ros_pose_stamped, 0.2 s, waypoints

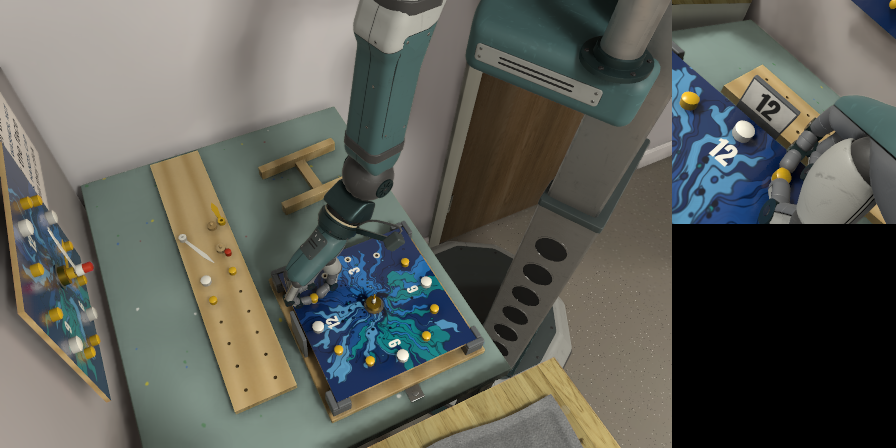R 174 526 39, -10 9 -99, 40 92 4, 2, tips 18 34 106, 18 60 108, 6 44 69. Base. Camera -119 861 840, 35 -48 -80, -81 -59 -1
pose: {position: {x: 0.1736, y: 0.5262, z: 0.0385}, orientation: {x: -0.203, y: -0.977, z: -0.034, w: 0.058}}
gripper: {position: 0.0023}
thumb: {thumb_x: 0.0176, thumb_y: 0.0345, thumb_z: 0.1059}
index: {index_x: 0.0182, index_y: 0.0597, index_z: 0.1076}
middle: {middle_x: 0.0064, middle_y: 0.0439, middle_z: 0.0686}
base: {forward: 0.0000, left: 0.0000, turn_left: 0.000}

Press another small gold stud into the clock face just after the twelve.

pose: {position: {x: 0.1739, y: 0.5268, z: 0.0379}, orientation: {x: -0.203, y: -0.977, z: -0.035, w: 0.059}}
gripper: {position: 0.0068}
thumb: {thumb_x: 0.0176, thumb_y: 0.0314, thumb_z: 0.1070}
index: {index_x: 0.0181, index_y: 0.0629, index_z: 0.1079}
middle: {middle_x: 0.0064, middle_y: 0.0440, middle_z: 0.0685}
base: {forward: -0.0001, left: 0.0000, turn_left: 0.001}
